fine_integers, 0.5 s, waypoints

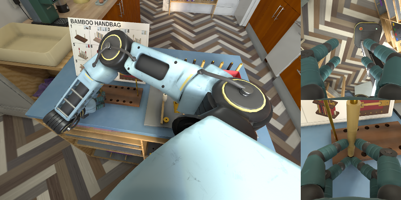R 527 -202 65, 32 -82 -48, -93 -36 0, 8, tips 19 -11 130, 19 13 131, -19 6 129, -19 -6 129. L 343 281 370, 0 0 -100, 0 -100 0, 40, tips 19 28 131, 19 -28 131, -19 -28 131, -19 28 131. Base. Head -51 54. Camera 100 -55 568, 37 -45 -81, -77 -63 0
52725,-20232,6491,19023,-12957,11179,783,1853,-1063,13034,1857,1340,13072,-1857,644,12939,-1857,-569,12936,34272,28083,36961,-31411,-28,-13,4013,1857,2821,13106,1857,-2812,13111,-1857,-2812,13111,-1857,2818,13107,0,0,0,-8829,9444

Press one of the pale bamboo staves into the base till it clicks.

52876,-20269,5257,19040,-12783,10969,0,1853,-568,12870,1857,396,12724,-1857,57,12692,-1857,-3,12695,34289,28030,36969,-31435,-9,4,4019,1857,2702,13094,1857,-2759,13106,-1857,-2759,13106,-1857,2764,13102,43,17,11,-8824,9443
